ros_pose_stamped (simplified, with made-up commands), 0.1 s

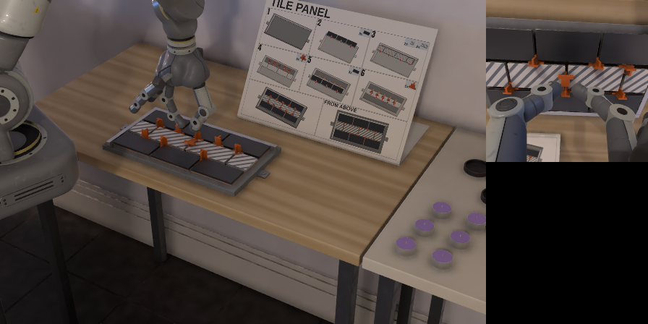R 476 68 83, 0 0 -100, -36 93 0, 13, tips 0 -20 176, 30 124 157, 0 17 178, -30 124 157. Base. Camera -239 -1129 906, 49 67 -56, 80 -60 -2
pose: {position: {x: 0.4764, y: 0.0681, z: 0.0831}, orientation: {x: 0.183, y: -0.983, z: 0.000, w: 0.000}}
gripper: {position: 0.0132}
thumb: {thumb_x: 0.0000, thumb_y: -0.0195, thumb_z: 0.1756}
index: {index_x: 0.0303, index_y: 0.1244, index_z: 0.1567}
middle: {middle_x: 0.0000, middle_y: 0.0169, middle_z: 0.1780}
ring: {ring_x: -0.0303, ring_y: 0.1245, ring_z: 0.1571}
base: {forward: 0.0000, left: 0.0000, turn_left: 0.000}

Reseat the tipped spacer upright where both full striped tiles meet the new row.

pose: {position: {x: 0.4764, y: 0.0682, z: 0.0810}, orientation: {x: 0.183, y: -0.983, z: 0.000, w: 0.000}}
gripper: {position: 0.0143}
thumb: {thumb_x: 0.0000, thumb_y: -0.0200, thumb_z: 0.1758}
index: {index_x: 0.0303, index_y: 0.1245, index_z: 0.1567}
middle: {middle_x: 0.0000, middle_y: 0.0179, middle_z: 0.1781}
ring: {ring_x: -0.0303, ring_y: 0.1243, ring_z: 0.1571}
base: {forward: 0.0002, left: 0.0000, turn_left: 0.000}
